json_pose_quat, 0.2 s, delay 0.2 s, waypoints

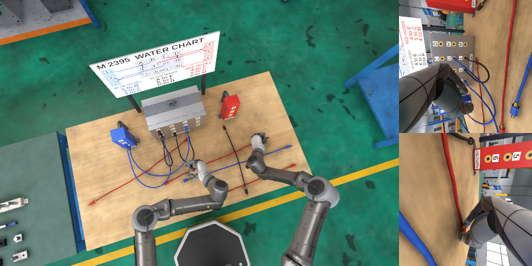R 678 -504 13, 8 -76 -64, 99 10 1, 1, tips 17 38 133, 17 63 135, 7 47 78, -11 43 69. L 632 -32 122, 22 73 -64, -96 29 0, 13, tips 15 -30 134, 17 -72 135, 7 -47 80, -11 -43 71. Base. Camera 509 -48 1350, 23 -8 -97, -30 -95 1
{"right": {"position": [0.678, -0.504, 0.013], "rotation": [0.317, 0.608, 0.671, -0.281], "gripper": 0.001, "thumb": [0.017, 0.038, 0.133], "index": [0.017, 0.063, 0.135], "middle": [0.007, 0.047, 0.078], "ring": [-0.011, 0.043, 0.069]}, "left": {"position": [0.632, -0.032, 0.122], "rotation": [0.338, -0.540, 0.728, 0.253], "gripper": 0.013, "thumb": [0.015, -0.030, 0.134], "index": [0.017, -0.072, 0.135], "middle": [0.007, -0.047, 0.080], "ring": [-0.011, -0.043, 0.071]}, "base": [0.000, 0.000, 0.000]}

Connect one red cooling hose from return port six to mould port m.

{"right": {"position": [0.674, -0.498, 0.033], "rotation": [0.316, 0.607, 0.672, -0.282], "gripper": 0.000, "thumb": [0.020, 0.069, 0.120], "index": [0.024, 0.029, 0.118], "middle": [0.007, 0.047, 0.074], "ring": [-0.011, 0.043, 0.066]}, "left": {"position": [0.633, -0.031, 0.122], "rotation": [0.339, -0.540, 0.728, 0.251], "gripper": 0.014, "thumb": [0.015, -0.029, 0.134], "index": [0.016, -0.071, 0.135], "middle": [0.007, -0.047, 0.079], "ring": [-0.011, -0.044, 0.071]}}
